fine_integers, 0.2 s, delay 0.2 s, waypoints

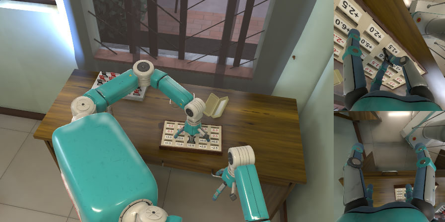R 397 -278 181, 0 0 -100, 0 100 0, 126, tips 0 -73 123, 72 0 123, 0 72 123, -72 0 123. L 465 56 62, 0 0 -100, -63 -77 0, 0, tips 0 6 123, 79 0 121, 0 -7 124, -75 0 122. Base. Camera -80 -592 1197, 35 56 -75, 85 -53 0
39703,-27750,18141,-3,-31398,-4,12610,0,-7257,12321,7240,0,12327,0,7239,12327,-7239,0,12327,46496,5602,6210,-29579,10533,78,0,0,596,12330,7921,0,12066,0,-737,12356,-7526,0,12202,0,0,0

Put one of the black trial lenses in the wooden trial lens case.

39709,-27751,18138,-7,-31412,-5,12610,0,-7253,12323,7235,0,12329,0,7235,12329,-7235,0,12329,46505,5610,6225,-29641,10400,-9,969,0,1225,12278,8108,0,11973,0,-1256,12302,-7772,0,12106,14,0,0
